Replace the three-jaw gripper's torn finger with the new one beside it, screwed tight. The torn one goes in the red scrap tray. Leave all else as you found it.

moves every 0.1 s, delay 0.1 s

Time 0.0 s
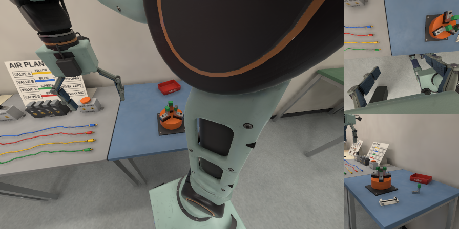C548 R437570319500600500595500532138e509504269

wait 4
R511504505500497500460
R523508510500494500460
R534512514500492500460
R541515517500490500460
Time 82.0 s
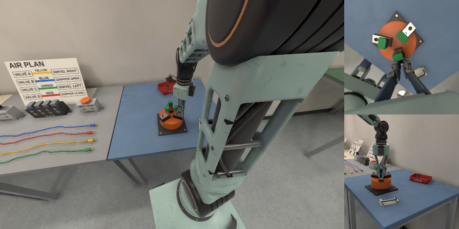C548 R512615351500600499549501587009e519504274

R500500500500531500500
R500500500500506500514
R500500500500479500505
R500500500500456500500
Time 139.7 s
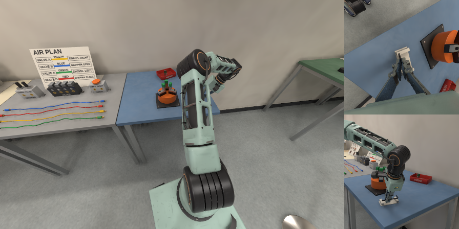C548 R547635400451587507414451512004e517549341

hold
hold
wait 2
R499501500500500501500
R498503500
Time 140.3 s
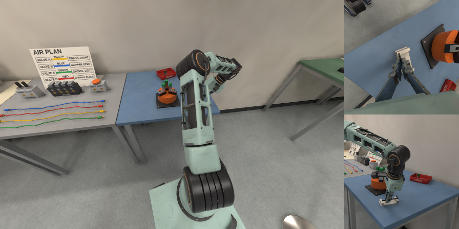C548 R547635400451587507414451512004e517550341

R497504500501499501500
R496504499
R496504499500500501500
R496504500
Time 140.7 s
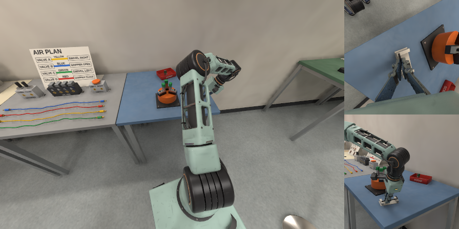C548 R546637400450586507414450510004e517550341

R497505500
R497504499
R497503499
R497504500
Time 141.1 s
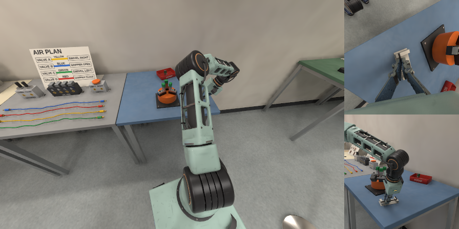C548 R544639400450586507415449511004e516550341

R501500500
hold
R501500500500500500500
hold
hold
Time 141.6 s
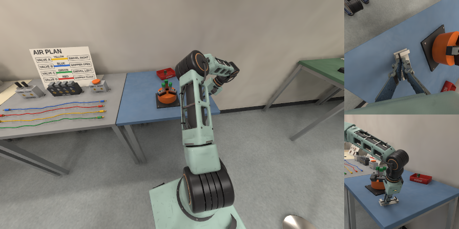C548 R545639400450586507415449510004e516550341

hold
R500500500500500500514
R500500500500500500506
hold
hold
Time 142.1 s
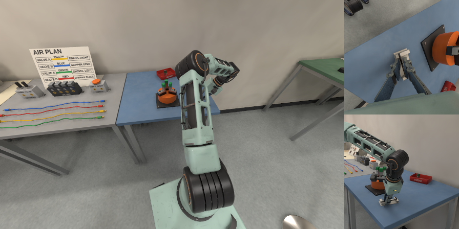C548 R545639400450586507415449510012e516550341

R501499500
R504493500
R508486499500500500540
R511478498500500500540
R511471498500500500540
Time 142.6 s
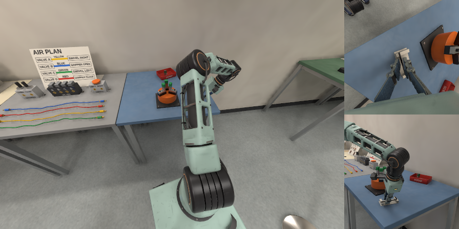C548 R547634400450586507415449510014e518548340

R510462498500500500540
R509455499500500500540e507486492
R507451498500500500540e506486491
R505454499500500501540e508488491
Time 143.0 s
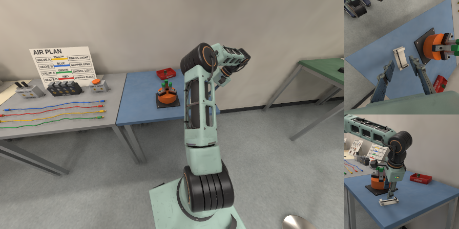C548 R551619399450586507414449511059e521543337

R504458499500500501540e511487490
R504465499500500500540e513486489
R503474500500500500537e511490492
R502482500
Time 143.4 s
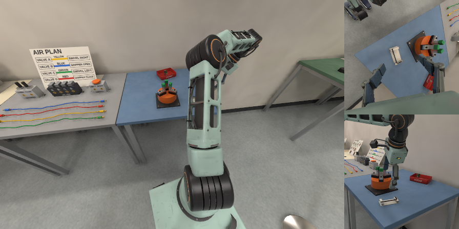C548 R553599399450586508414449511123e526536332

R501492500
hold
hold
hold
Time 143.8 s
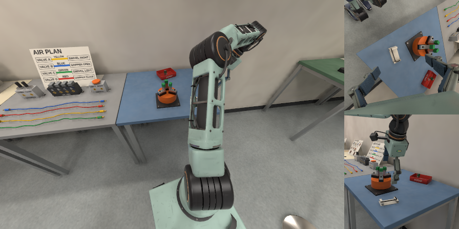C548 R554596399450586507415449511138e526536331

hold
hold
hold
hold
